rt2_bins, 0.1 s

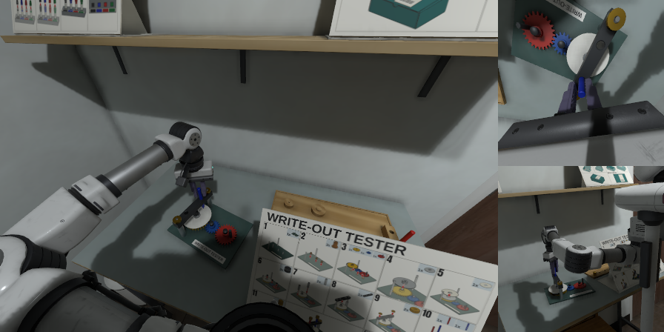R 628 256 1027, 0 1 -100, -33 95 1, 18. Base. Camera 254 15 1474, 77 14 -63, 17 -98 0

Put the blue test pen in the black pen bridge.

0 128 128 128 128 128 128 204 128 128 128
